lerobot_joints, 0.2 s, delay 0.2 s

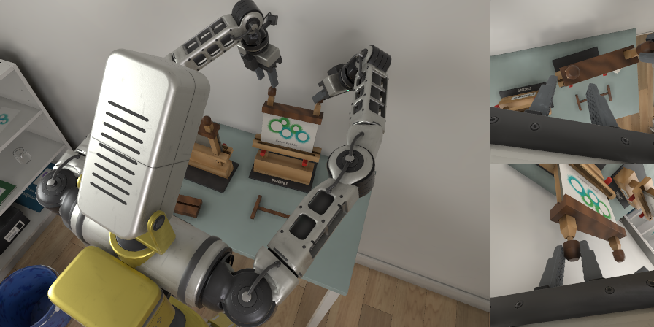R joints 106 17 -103 32 -47 82 136, 640 -128 332, 14 51 -85, -87 48 14, 23. L joints 100 2 -62 44 -105 100 24, 597 22 370, 23 -17 -96, -31 -95 10, 44. Torso joints 391. Base. Camera -99 -302 1006, 52 30 -80, 48 -87 -1
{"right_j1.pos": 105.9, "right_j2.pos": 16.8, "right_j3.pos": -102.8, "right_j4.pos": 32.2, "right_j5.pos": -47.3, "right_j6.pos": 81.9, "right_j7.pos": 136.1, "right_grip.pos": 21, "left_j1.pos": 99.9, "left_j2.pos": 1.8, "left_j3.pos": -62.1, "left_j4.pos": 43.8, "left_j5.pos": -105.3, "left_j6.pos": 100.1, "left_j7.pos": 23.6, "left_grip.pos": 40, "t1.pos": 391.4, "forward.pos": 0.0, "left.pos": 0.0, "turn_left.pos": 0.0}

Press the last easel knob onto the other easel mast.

{"right_j1.pos": 105.1, "right_j2.pos": 18.9, "right_j3.pos": -103.0, "right_j4.pos": 36.5, "right_j5.pos": -47.8, "right_j6.pos": 79.4, "right_j7.pos": 137.1, "right_grip.pos": 0, "left_j1.pos": 100.0, "left_j2.pos": 1.7, "left_j3.pos": -62.1, "left_j4.pos": 43.6, "left_j5.pos": -105.3, "left_j6.pos": 100.1, "left_j7.pos": 23.5, "left_grip.pos": 40, "t1.pos": 391.4, "forward.pos": 0.0, "left.pos": 0.0, "turn_left.pos": 0.0}
